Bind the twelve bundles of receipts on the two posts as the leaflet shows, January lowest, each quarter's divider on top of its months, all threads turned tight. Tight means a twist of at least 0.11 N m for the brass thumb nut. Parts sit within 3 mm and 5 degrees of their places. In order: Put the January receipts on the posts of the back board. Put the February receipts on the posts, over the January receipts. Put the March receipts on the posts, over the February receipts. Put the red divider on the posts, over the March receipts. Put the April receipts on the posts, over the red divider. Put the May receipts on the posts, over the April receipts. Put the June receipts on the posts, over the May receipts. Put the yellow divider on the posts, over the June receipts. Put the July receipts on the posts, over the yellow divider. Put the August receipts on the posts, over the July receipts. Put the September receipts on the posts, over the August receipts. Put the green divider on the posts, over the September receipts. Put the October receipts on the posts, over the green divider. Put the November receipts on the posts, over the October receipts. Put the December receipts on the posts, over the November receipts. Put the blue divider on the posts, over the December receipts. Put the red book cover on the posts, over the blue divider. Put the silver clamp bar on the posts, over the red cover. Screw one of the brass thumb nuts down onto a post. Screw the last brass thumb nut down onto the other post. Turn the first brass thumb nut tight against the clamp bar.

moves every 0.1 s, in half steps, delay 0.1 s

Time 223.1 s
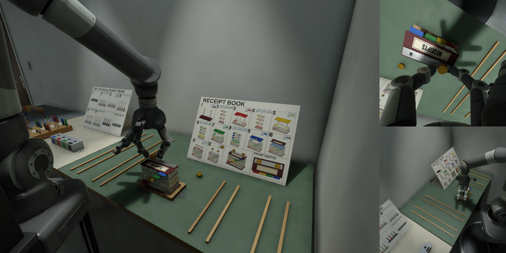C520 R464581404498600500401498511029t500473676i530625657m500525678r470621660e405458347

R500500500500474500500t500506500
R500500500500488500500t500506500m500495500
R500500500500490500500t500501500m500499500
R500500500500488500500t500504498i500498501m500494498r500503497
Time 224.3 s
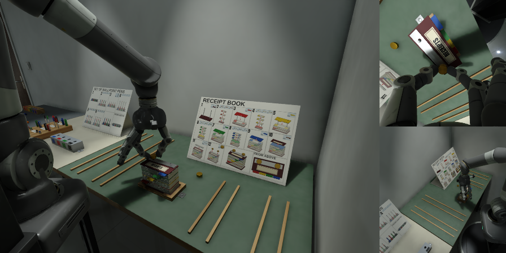C520 R464581404498600500405498470018t500478676i530609669m500519678r470610669e405458347

R500498500500490500500i500492505r500496503e513502483
R500496500499488498500i500492505r500495503e520502473
R500498500500488500500e526502467
R500500500500488500500i500497501r500501499e529504470
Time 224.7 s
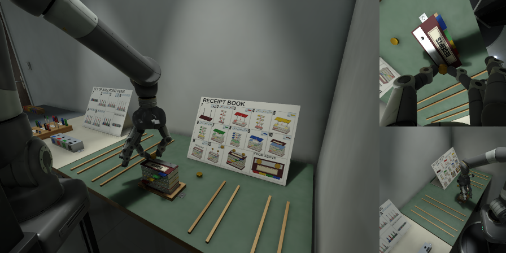C520 R464581404499600499408499462018t500478676i530600675m500520678r470603674e407458344

R500500500500488500500r500501499
R500500500500490500500r500499500e516502486
R500500500500492500500i500497501
Rr500497501
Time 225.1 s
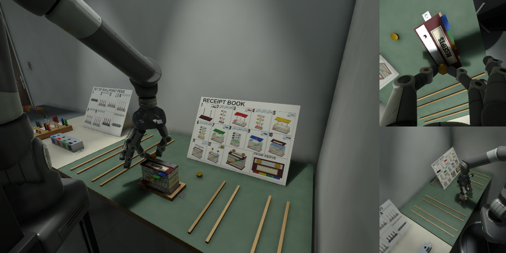C520 R464581404498600499411498454018t500478676i530597675m500519678r470601674e412459339

Rr500497501
Rr500496501
Rr500496502
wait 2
R497500499500544500500
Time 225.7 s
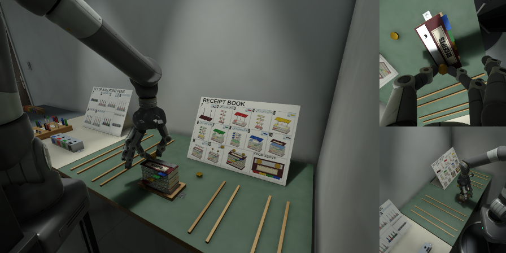C520 R464581404498600499412498453018t500478676i530595676m500520678r470595676e413459339

R497500499500588500500
R498500501500600500500
R498500501500600500500
R498500501500598500500
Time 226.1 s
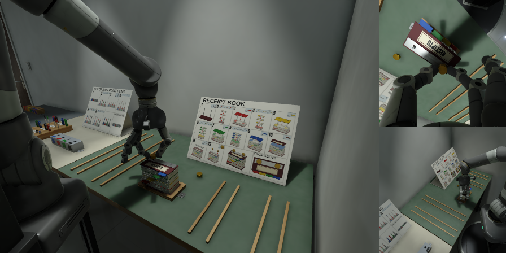C520 R464581403499600500400499505018t500478676i530595676m500519678r470595677e409458342

R497500499500596500500
R498500501500594500500
R498500501501594502500
R498500501501594502500
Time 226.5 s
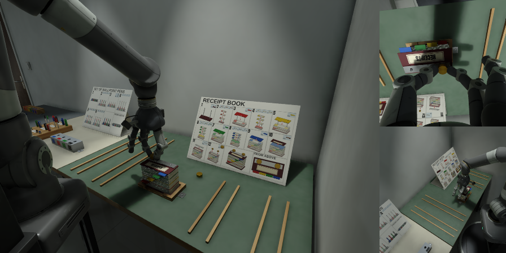C520 R464581403499600501431499572018t500478676i530595676m500519678r470595677e407458343

R498500501500594500500
R498500501500592500500
R498500501500592500500
R498500501500594500500
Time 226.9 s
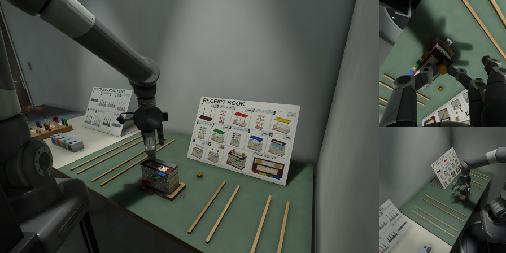C520 R464581403500600502497498600018t500478676i530595676m500519678r470595677e406458344

R498500501500594500500
R498500501500594500500
R498500501500594500500
R498500501500592500500
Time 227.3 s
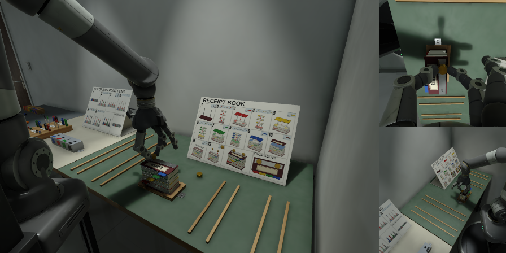C520 R464581403501600501565498576018t500478676i530595676m500519678r470595677e405458344

R498500501500592500500
R500500500500594500500
R500500500500594500500
R498500501500594500500
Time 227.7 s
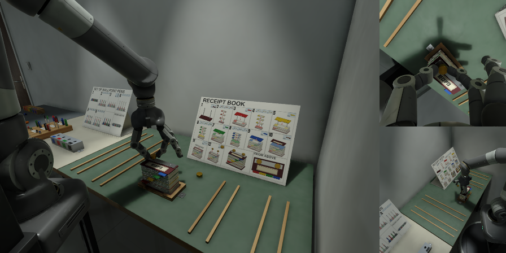C520 R464581403502600500599498513018t500478676i530595676m500519678r470595677e404458345

R500500500500594500500
R500500500502594499500
R500500500502594499500
R500500500500596500500
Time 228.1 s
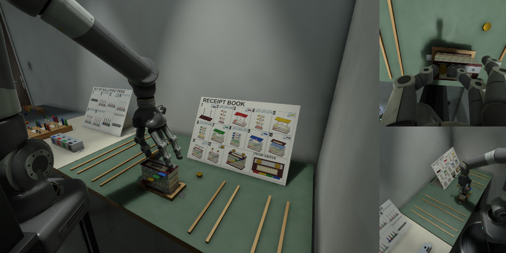C520 R464581403502600499582498443018t500478676i530595676m500519678r470595677e404458346

R500500500501598502500
R500500500500598500500
R500500500500598500500
R500500500500598500500
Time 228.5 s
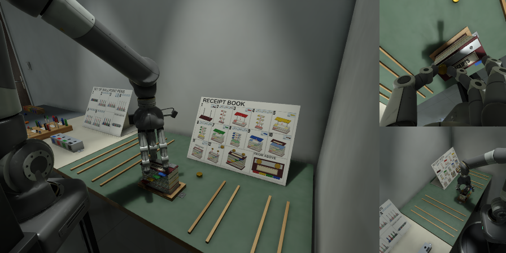C520 R464581403500600498520498402018t500478676i530595676m500519678r470595677e404458348

R499500498500598500500
R500500500500582500500
R500500500500552500500
R499500498500530500500
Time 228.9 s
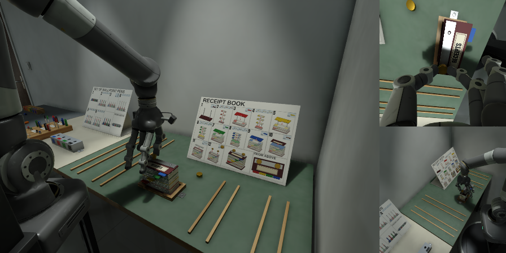C520 R464581403499600499450498413018t500478676i530595676m500519678r470595677e404458348

R497500499500522500500
R498500501500522500500
R500500500500522500500
R500500500500522500500
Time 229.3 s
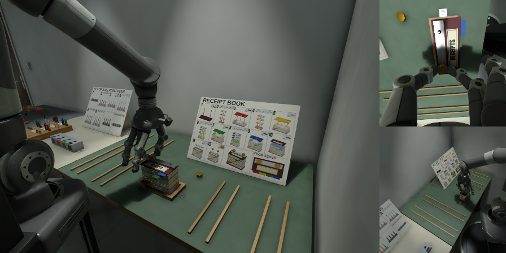C520 R464581403499600499433498426018t500478676i530595676m500519678r470595677e404458348

R500500500500522500500
R500500500500522500500
R498500501500522500500
R497500499500518500500t500505498m500492497
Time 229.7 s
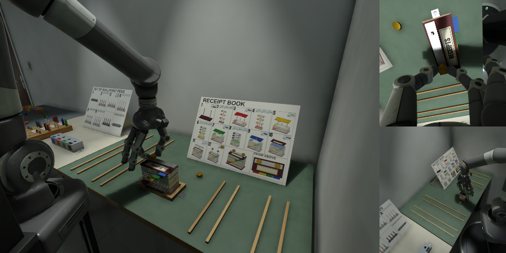C520 R464581403499600499421498439018t500478676i530595676m500519678r470595677e404458349

R499498498t500501500m500499500
Rt500499500m500501500
R500498500500500500500t500498500m500503500
R500498500500482500500t500497500m500504500
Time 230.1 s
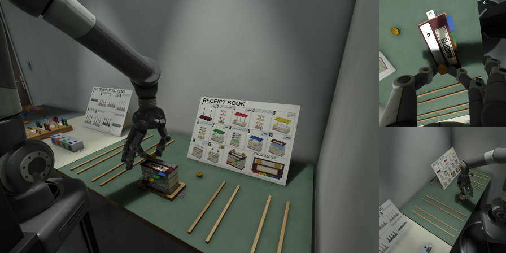C520 R464581403499600499416498445020t500477676i530595676m500520678r470595677e404458348

R500498500500442500500t500497500m500504500
R500498500500414500500
R500500500500406500500i500505497r500506497
R500500500500404500500i500516491r500517491
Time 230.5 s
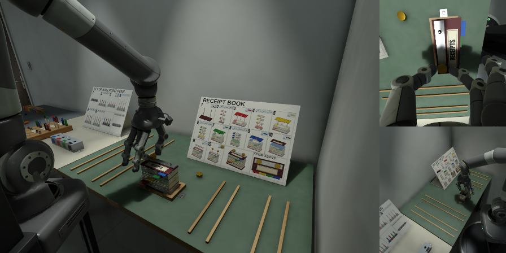C520 R464581403499600499443498418027t500474676i530595676m500524678r470595677e404458348

R500500500500402500500i500520488r500519489
R500500500500404500500t500499500i500519488m500501500r500516490
R500500500500406500500i500512492r500513490
R500500500500406500500i500509494r500511491
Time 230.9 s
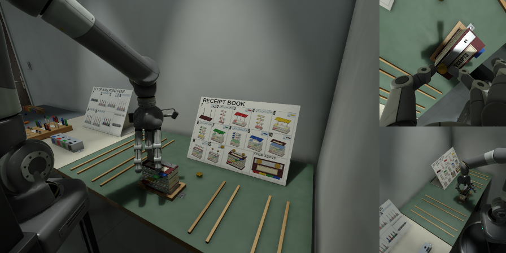C520 R464581403500600498515498401029t500473676i530613666m500525678r470613667e404458348

R500500500500406500500i500507494r500508493
R500500500500406500500r500505496
R500500500501406502500i500502498
R500500500501408502500i500505496
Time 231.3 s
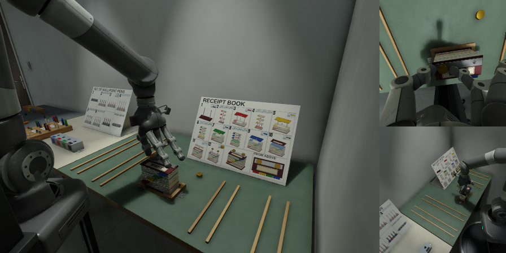C520 R464581403502600499578498437030t500472676i530621660m500526678r470624658e404458346

R500500500500408500500i500505496
R500500500500406500500
R500500500500406500500
R500500500500406500500
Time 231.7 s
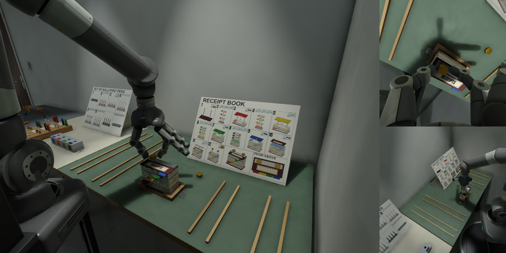C520 R464581403501600500600499506030t500472676i530624657m500526678r470625657e404458346

R500500500500408500500
R500500500500410500500
R500500500500410500500
R500500500500410500500
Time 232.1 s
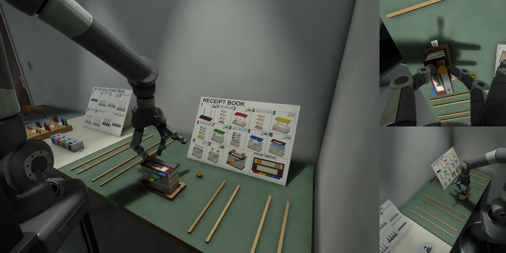C520 R464581404501600501571498571030t500472676i530623658m500526678r470625657e404458345

R500500500500410500500
R500500500500410500500
R500500500500410500500
R500500500500410500500
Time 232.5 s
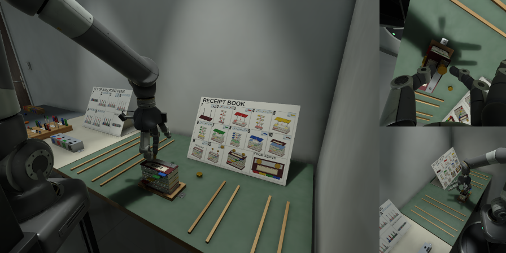C520 R464581404500600502507498600030t500472676i530623658m500526678r470625657e404458345

R500500500500410500500
R500500500500412500500
R500500500500410500500
R502502499500408500500
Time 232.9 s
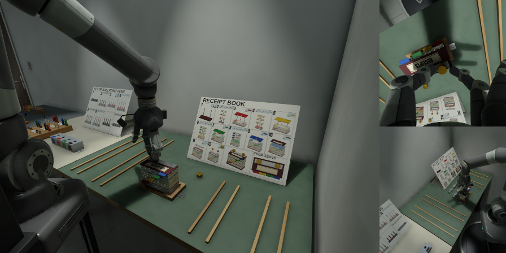C520 R464581404499600502441498581030t500472676i530623658m500526678r470625657e404458346

R502500499499406498500
R500500500499406498500
R498500501500410500500t500505500m500497500
R501500502500440500500t500506500m500495500
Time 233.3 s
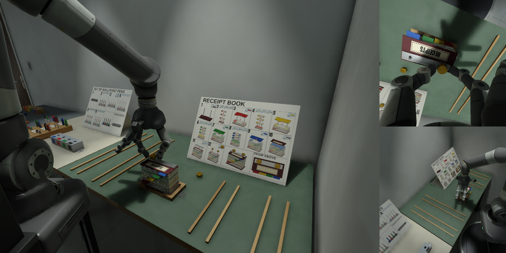C520 R464581403499600500402499520030t500472676i530623658m500526678r470625657e405458346

R502500499500472500500t500506500m500495500
R500500500500486500500t500501500m500495500
R498500501500490500500m500495500
R498500501500490500500t500505498i500501499m500496498
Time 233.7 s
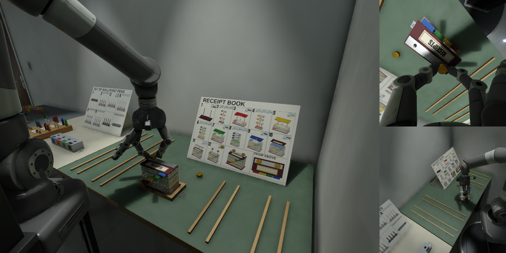C520 R464581403498600500401498489021t500476677i530623658m500521678r470625657e405458347

R500500500500490500500t500509497i500498502m500492497r500496503
R500500500500490500500t500513496i500493505m500487495r500492507
R500500500500490500500i500491508m500487495r500492506
R500500500500490500500i500491507r500492506
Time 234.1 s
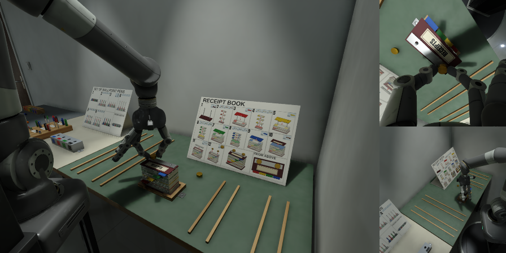C520 R464581403499600500402498481019t500477676i530620661m500519678r470621660e405458347

R498500501500488500500i500494504m500487495r500492506
R498498501500488500500i500495503r500492505
R500498500500490500500i500495503r500492505
R500498500500490500500i500494504r500492505
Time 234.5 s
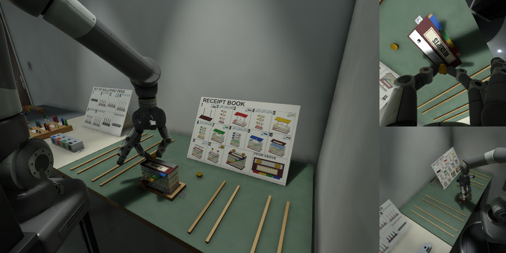C520 R464581403499600500404498472018t500478676i530610669m500519678r470611668e405458347

R498498501500488500500i500493504r500492505e508502488
R500498500500488500500r500492505e516502479
R500496500500488500500e523502470
R500498500500488500500i500497501r500497501e530504466
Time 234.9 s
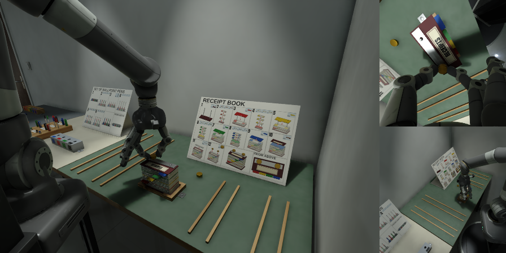C520 R464581403499600500407499464018t500478676i530602673m500519678r470601674e406458345

R498500501500488500500e528504473
R498500501500490500500i500497501
R500500500500490500500i500496502r500497501e512502487
R500500500500492500500e511504490
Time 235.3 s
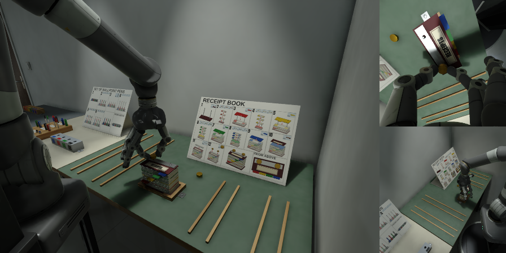C520 R464581403499600499410498456018t500478676i530599675m500519678r470598675e411459340

hold
hold
hold
R497498499500544500500
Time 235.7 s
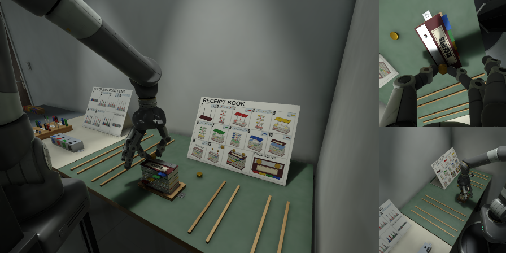C520 R464581403499600499412498453018t500478676i530596676m500519678r470595676e413459339

R497498499500588500500
R497500499500600500500
R498500501500600500500
R498500501500598500500
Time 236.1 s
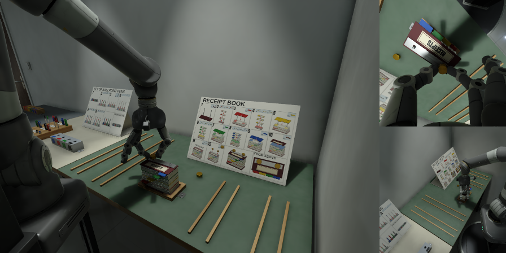C520 R464581403499600500400499504018t500478676i530595676m500519678r470595676e409459341

R498500501501596502500
R497498499501594502500
R496500501500594500500
R496500501500594500500
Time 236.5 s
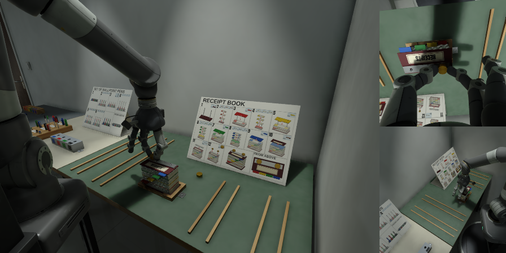C520 R464581403499600501430498572018t500478676i530595676m500519678r470595676e407458343

R498498501500594500500
R498500501501594502500
R498500501501594502500
R498498501500594500500
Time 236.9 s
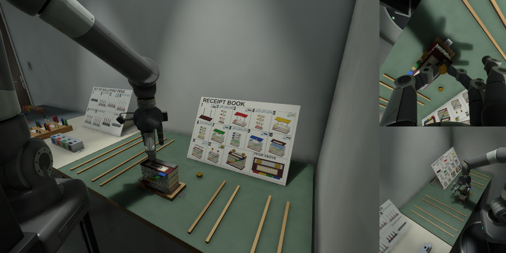C520 R464581403500600502497498600018t500478676i530595676m500519678r470595676e406458343

R497500499500594500500
R497500499500594500500
R498498501500594500500
R498498501500592500500
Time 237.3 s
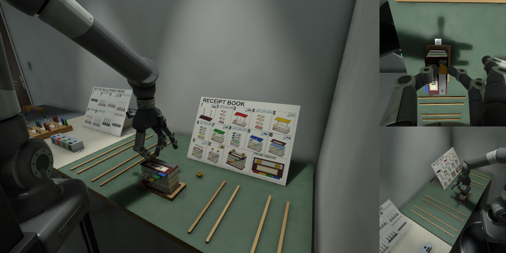C520 R464581403501600501565498576018t500479676i530595676m500520678r470595676e405458344

R498500501500592500500
R498500501500594500500
R498498501500594500500
R500498500500594500500
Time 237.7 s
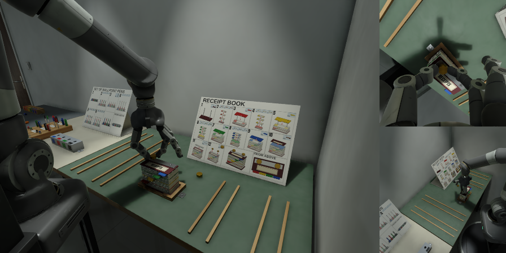C520 R464581403502600500599498513018t500479676i530595676m500520678r470595676e404458345

R500500500500594500500
R500500500500594500500
R500498500500594500500
R499500498502596499500
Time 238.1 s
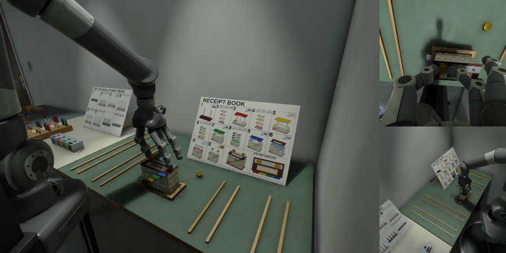C520 R464581403501600499582498443018t500479676i530595676m500520678r470595676e404458347

R500500500502598499500
R499500498500598500500
R500500500500598500500
R500500500500598500500
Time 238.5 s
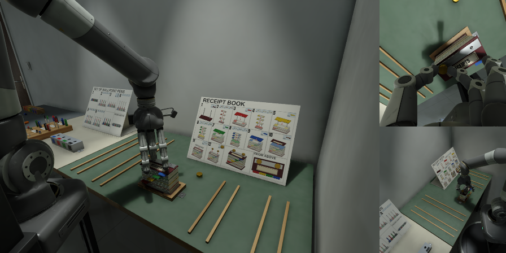C520 R464581403500600499520498402018t500479676i530595676m500520678r470595676e404458347

R499500498500598500500
R497500499500582500500
R497500499500550500500
R498500501500526500500
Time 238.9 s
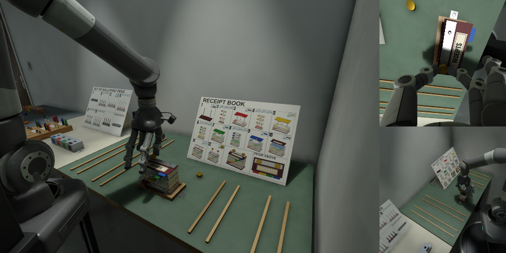C520 R464581403499600499450499413018t500479676i530595676m500520678r470595676e404458348

R498500501500516500500
R500500500500516500500
R498500501500516500500
R498500501500516500500
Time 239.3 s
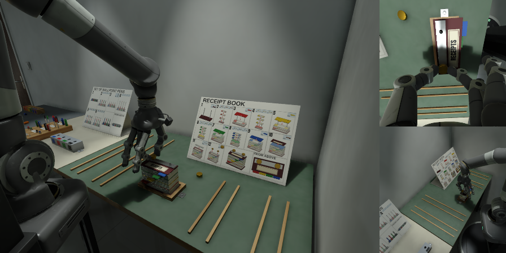C520 R464581403499600499436499423018t500479676i530595676m500520678r470595676e404458348

R497500499501516502500
R497500499501516502500
R498500501500518500500
R498500501500518500500
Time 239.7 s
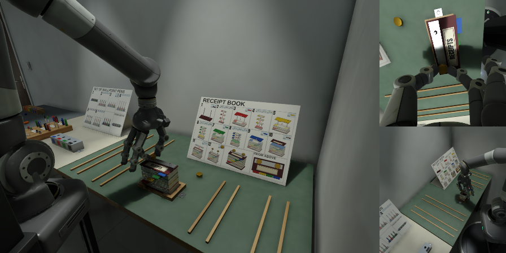C520 R464581403499600499426499432018t500479676i530595676m500520678r470595676e404458348

R498500501500516500500
R498500501500516500500t500509497i500499500
R497500499500512500500t500504499m500493498
R497498499t500499500i500501500m500501500
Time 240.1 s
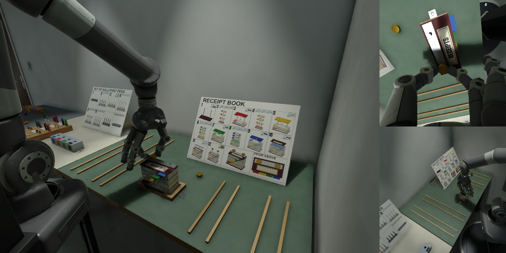C520 R464581403499600499418499443018t500479676i530595676m500520678r470595676e404458348

Rt500499500i500501500m500502500
R498498501t500498500m500503500
R500498500500482500500t500497500m500504500
R500500500500452500500t500497499m500503500
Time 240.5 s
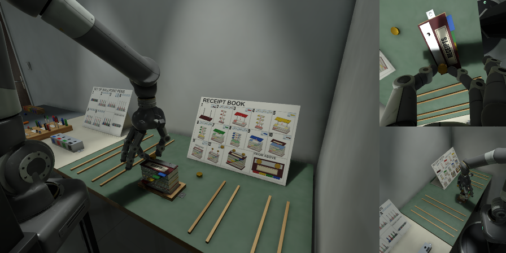C520 R464581403499600499416499445022t500476677i530596676m500522678r470595676e403458347

R500502500500432500500t500498499
R500502500500428500500
R500502500500428500500t500498500i500511494r500511494
R500502500500428500500t500499500i500517490m500501500r500517491
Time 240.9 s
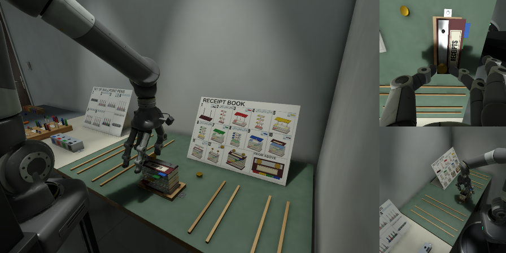C520 R464581403499600499450499414028t500473676i530596676m500525678r470595676e404458348

R500504500500428500500i500520487r500517490
R500504500500430500500i500516489r500516489
R500502500500448500500i500513490r500513490
R500500500500478500500r500510492
